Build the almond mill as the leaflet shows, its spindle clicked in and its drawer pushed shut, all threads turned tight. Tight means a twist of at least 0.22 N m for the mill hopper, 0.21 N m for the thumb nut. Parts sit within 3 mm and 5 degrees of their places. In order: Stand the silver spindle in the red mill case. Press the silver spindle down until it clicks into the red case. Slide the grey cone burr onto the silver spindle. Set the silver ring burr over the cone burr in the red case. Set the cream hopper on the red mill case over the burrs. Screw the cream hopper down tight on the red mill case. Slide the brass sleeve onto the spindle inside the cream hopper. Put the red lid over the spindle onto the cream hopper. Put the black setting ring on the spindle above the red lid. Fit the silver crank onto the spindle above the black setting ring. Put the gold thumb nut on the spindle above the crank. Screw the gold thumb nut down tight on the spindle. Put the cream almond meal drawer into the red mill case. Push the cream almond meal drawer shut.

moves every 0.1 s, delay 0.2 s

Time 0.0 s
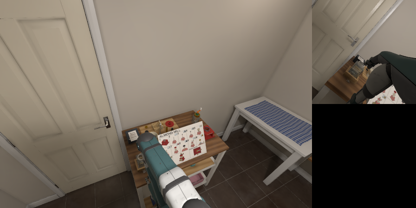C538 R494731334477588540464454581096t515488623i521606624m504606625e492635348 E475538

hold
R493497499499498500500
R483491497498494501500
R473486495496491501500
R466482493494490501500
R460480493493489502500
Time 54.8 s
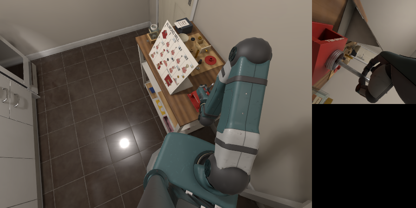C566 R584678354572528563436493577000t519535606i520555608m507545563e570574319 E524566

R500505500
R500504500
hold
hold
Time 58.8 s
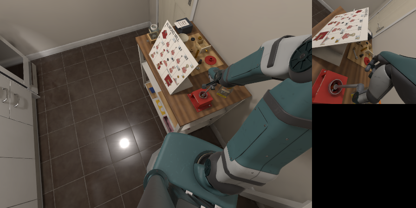C566 R579659354513599496505503600024t517520606i517574608m507544574e563534277 E524566

hold
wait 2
Rt504502502i499504502m500500501
Rt522513504i499518507m499499515
Rt543533498i501539507m497529545
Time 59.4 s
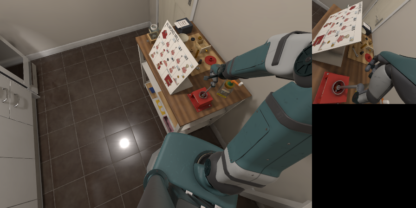C566 R579656354508599492512507599024t517520606i517574608m507544574e562533276 E524566

Rt547552485i507557493m497581544
Rt529562470i508550483m499602516
Rt504556466i509530483m501580488
Rt490537476i506511490m501537481
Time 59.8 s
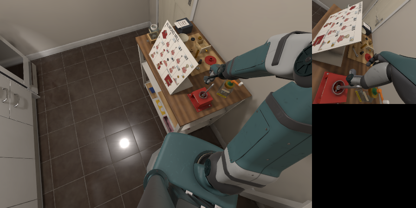C566 R579656354508599492511507599036t565556603i519623612m503590626e562533276 E524566

Rt489517488i504504496m500512491
Rt490506499m500507493
R502505501503501500500t493502501m500505495
R504514504508503499500
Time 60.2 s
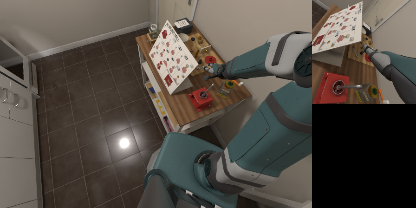C566 R579656354508599492511507599029t561602573i527643597m504649606e562533276 E524566

R505522507514504499500
R506525510520505499500
R507526511524506499500
R507525511525506499500
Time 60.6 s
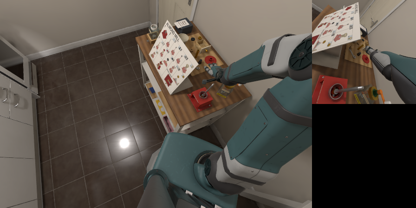C566 R581662356509600504515495599030t555604574i527643597m504654602e564535281 E524566

R506524510522504499500
R505523507517503499500
R503521504511502500500
R502517501505501500500
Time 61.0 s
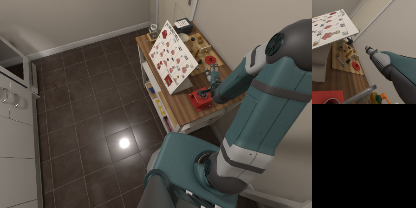C566 R584674363512591539523459588030t555604574i527643597m504654602e571552302 E524566

R501514500
R500510500
R500506500
R500505500
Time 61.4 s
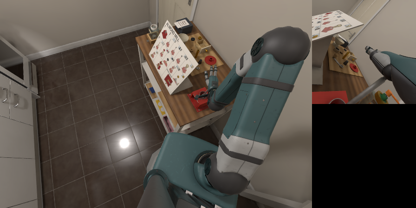C566 R584681364513588545524453585030t555604574i527643597m504654602e573560309 E524566

R500504500
R499504500
R497504500501499500500
R494503501
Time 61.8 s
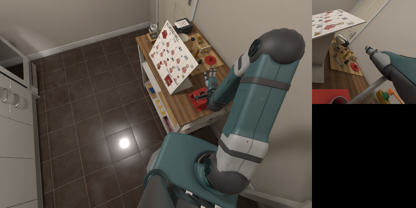C566 R584682364513588545524453585030t555604574i527643597m504654602e573561310 E524566

R492503502500498500500
R491503502500498500500
R493504502501498500500
R496506501
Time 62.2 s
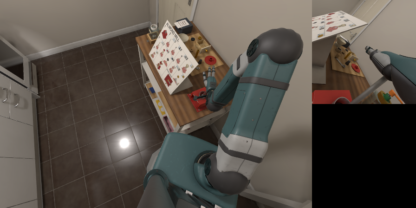C566 R582682364512589545522454586030t555604574i527643597m504654602e571560310 E524566

R498508500
R499510500
R499512501
R499513501
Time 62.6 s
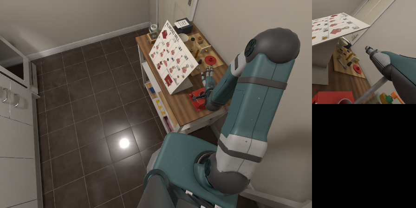C566 R581682365512588545521453586030t555604574i527643597m504654602e571561311 E524566

R499514501
hold
hold
R496514502503500502500
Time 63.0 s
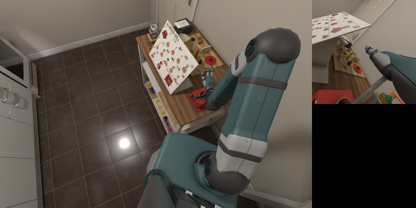C566 R582683365513589544520454587030t555604574i527643597m504654602e572561311 E524566

R495513503
R494508503
R493500503
R493487502
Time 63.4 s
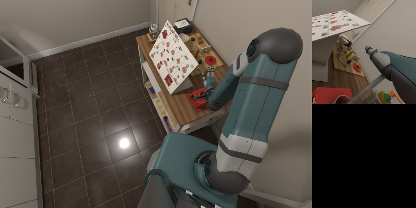C566 R583683364513589543521455587030t555604574i527643597m504654602e572560310 E524566

R493474499
R493467494
R495465489
R496467487
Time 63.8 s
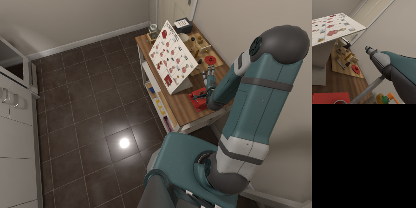C566 R581675363512588545521453586030t555604574i527643597m504654602e569552303 E524566

R496472487
R497480490
R499491495
hold
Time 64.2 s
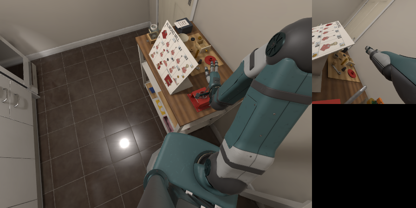C566 R579663358512588546521453586030t555604574i527643597m504654602e567543293 E524566

hold
hold
hold
hold
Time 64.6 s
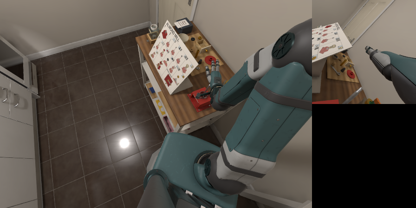C566 R579661357512588546521453586030t555604574i527643597m504654602e566541290 E524566

R500501500
hold
hold
hold
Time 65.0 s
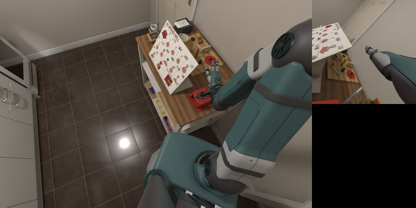C566 R579661357512588546521453586030t555604574i527643597m504654602e566541290 E524566

R500502500
R500509500e500509500
R500516500e500516499
R500518500e499518498
R500514500e500514498
R500507500
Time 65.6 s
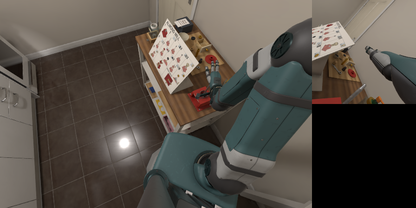C566 R579661357511588546521453586030t555604574i527643597m504654602e566543291 E524566

hold
hold
hold
hold
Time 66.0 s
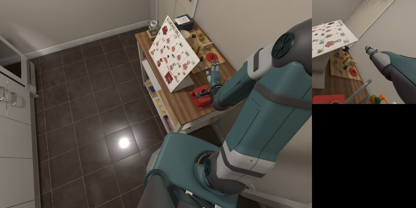C566 R579661357511588546521453586030t555604574i527643597m504654602e566541291 E524566

hold
Rt509494503i498496504m500494506
Rt523470519i494486515m499462522
Rt517440537i491475521m500413513
Rt486415546i491468521m501402476
Rt446411534i494474514m503429451
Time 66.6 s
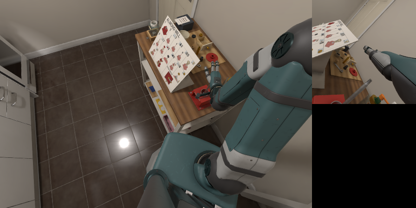C566 R579661357511588546521453586029t564597578i525639601m504644611e566541291 E524566

Rt444438516i497485507m502472457
Rt465467501m501491475
Rt488485497m501493478
Rt493494498m501494480
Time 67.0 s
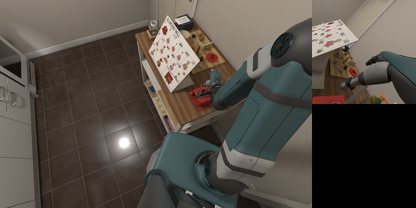C566 R578662357511588545521453586066t526497626i516607623m505550591e565542290 E524566

R500494491t494505500i500495501m501494481
R504486501501502501500t495515501i500488502m501498495
R506481514499502503500t498515501i500488501m500499502
R506473522498503505500t499512500i500486500
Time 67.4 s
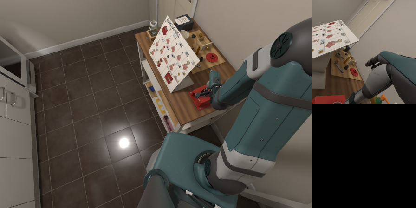C566 R578660358511588546521453586066t517492624i516603625m506544571e566540289 E524566

R506466525498504507500t499511500i499488500
R508464530497505509500t499512500i499488500
R510468537496506511500t500513500i500487500
R511484544496507512500t500510500i500488500
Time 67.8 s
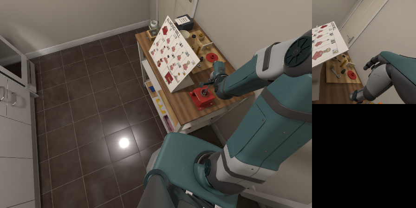C566 R581648367505590543529458586041t515509625i515586625m506543574e563534278 E524566

R511503547496507512500t501506499i501493499m500500499
R510521544496508513500t500499500i500497500m500501500
R509532540496508513500t500499500i500498500
R508537537495509513500t501513497i501485497m500500499
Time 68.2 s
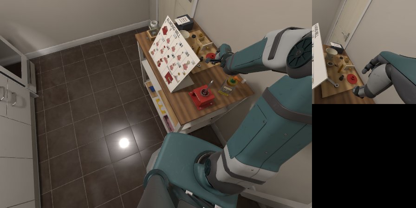C566 R584642383494593537543469585024t515520625i515574625m506543574e564536283 E524566

R508538536495509513500t500503500i500499500m500500501
R509539536496510512500t501510498i501492498m500500499
R509539536496510512500t499495501i499507501m500500501
R509539536495510511500i499505501
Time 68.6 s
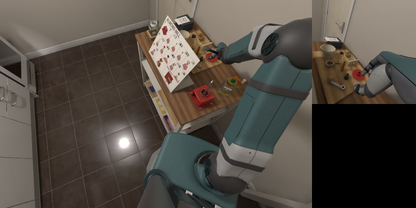C566 R587659402478592531560488579015t516525623i516567624m506544574e570554304 E524566

R509539535495509511500
R509539534496509509500
R508538534497508508500
R508535531497507507500
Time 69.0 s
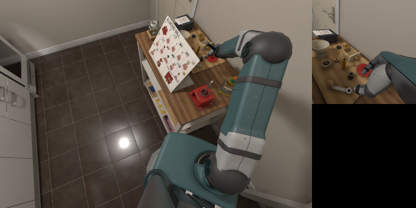C566 R590675418466590528572505569021t515522624i515572625m506544574e573573317 E524566

R507532528498506506500
R506528524499505504500
R505524520499503503500
R503515512
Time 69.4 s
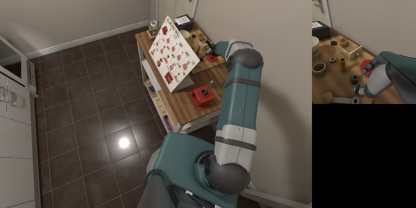C566 R593688430461588527577515562021t515521624i515572625m506544574e575590324 E524566

hold
R501500500501501500500
R501500499
hold
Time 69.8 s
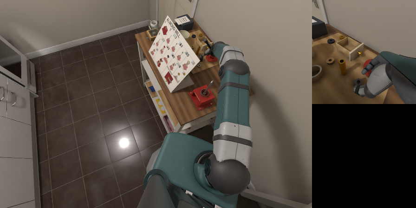C566 R594694436459587527578518560021t515521624i515572625m506544574e575603326 E524566

hold
hold
R499506501
R498513503500499500500
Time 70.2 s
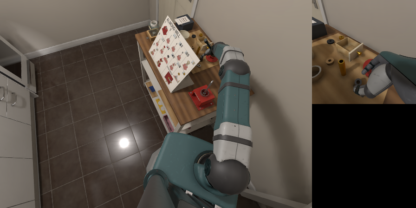C566 R594694436459587528579518559021t515521624i515572625m506544574e575603326 E524566

R497516502
R498514501
R500512500
R500510500
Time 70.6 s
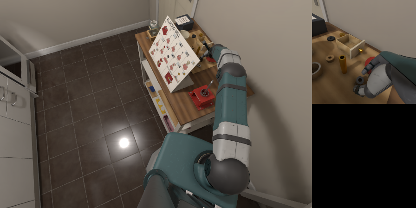C566 R593700436459587528578518560021t515521624i515572625m506544574e575609326 E524566

hold
R500502500
R500500500
hold
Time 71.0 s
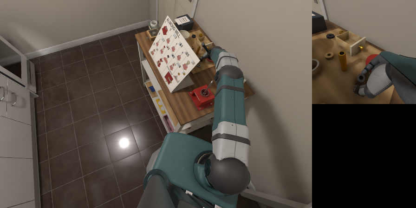C566 R593703437459587528578518560021t515521624i515572625m506544574e575612326 E524566

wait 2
Rt500505500i500495500
hold
Rt500505500i500495500
Rt500504500i500495500
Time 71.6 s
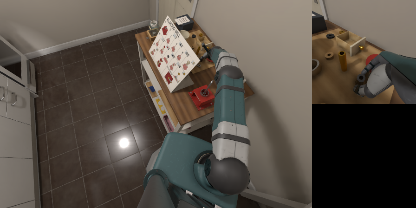C566 R593703437459587528578518560019t515523624i515570625m506543574e575612326 E524566

Rt500504500i500495500
Ri500495500
Rt500504500i500495500
Rt500501500i500497499
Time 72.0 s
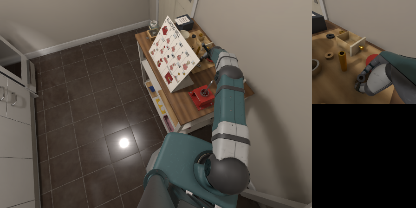C566 R593703437459587528578518560011t515528624i515565626m506543574e575612326 E524566

Rt501505499i501495498m500500498
Rm500500497
Rt501507499i501494499
Rm500500497
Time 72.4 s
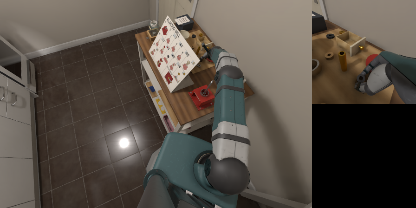C566 R593703437459587528578518560009t515529624i516563625m506544573e575612326 E524566

R500495498m500500497
R500487496t500505499m500500497
R499480490
R498474481t500505498m500500497
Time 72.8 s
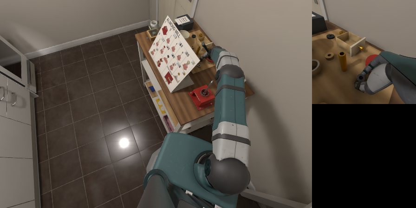C566 R593700436459587528578517560008t515530625i516563626m506544569e575608326 E524566

R496471471500501500500
R495470463
R494470458
R494471456499501500500
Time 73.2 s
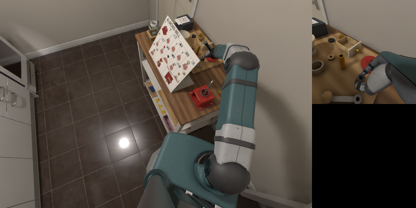C566 R592689424460587529579517559008t515530624i516562626m506544566e575585322 E524566

R493471455
R493471455
R493471456499501500500
R493471456
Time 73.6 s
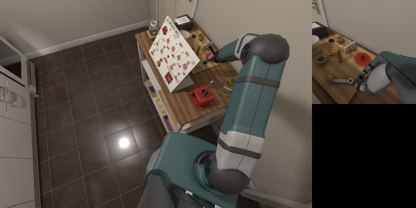C566 R589677407460587530579517558008t515530624i516562626m506544566e573568314 E524566

R493471456499501500500
R493470455
R493470455499501500500
R493471456499502501500
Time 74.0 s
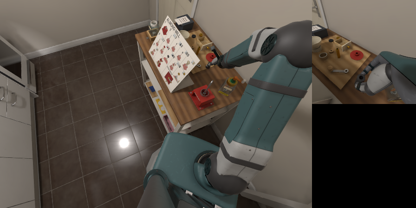C566 R587665388460587530580517557008t515530624i516562626m506544566e571550300 E524566

R494472458
R494474460499501500500
R494478464499501500500
R495482468
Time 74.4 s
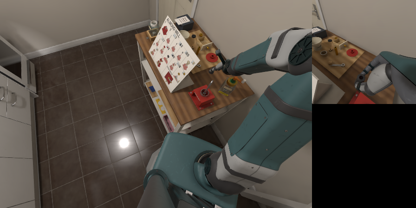C566 R584651366461587531582517555008t515530624i516562626m506544566e565534278 E524566

R496490473499501500500
R497500479
R498504487
R499503495
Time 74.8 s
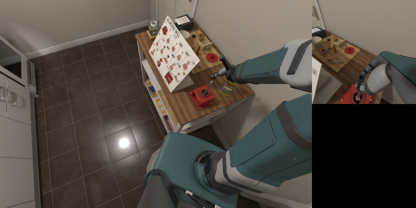C566 R582646355462587531583517554008t515530624i516562626m506544566e562530268 E524566

hold
hold
Rt502505499
hold
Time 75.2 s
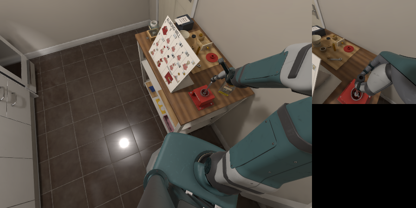C566 R582648353462587531583518553008t515530624i516562626m506544566e562530266 E524566

R500500500502498498500
R500500500503497497500
R499500500503497497500
R499500500502497497500
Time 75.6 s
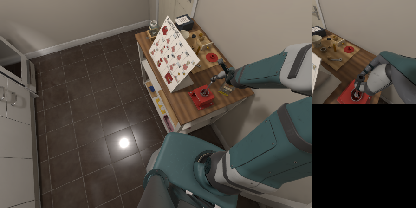C566 R582648353463587532582514556008t516530624i516562626m506544566e562530266 E524566

R500500500502497496500
R500502500502497497500
R499505500
R499507500
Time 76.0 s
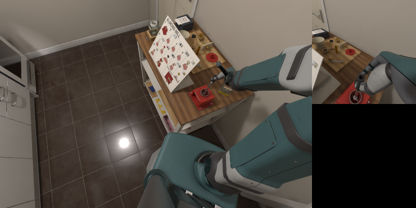C566 R582648353466588533580508560008t516530624i516562626m506544566e562530266 E524566

R500507500
R501507499
R501507499
R500508500
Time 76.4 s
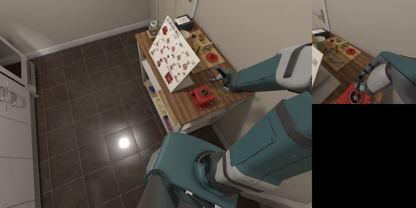C566 R581651353466588533580508560008t516530624i516562626m506544566e563531269 E524566

R500510500t499505499
R500513500
R500517500
R500523500
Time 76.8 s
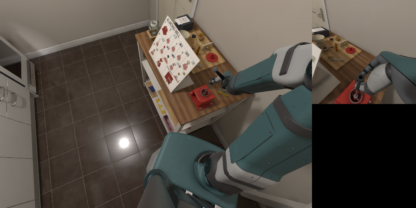C566 R582656353466588533580508560008t515530624i516562626m506544566e564533274 E524566

R500528500
R500531500
R500532500
R500530500t502505499
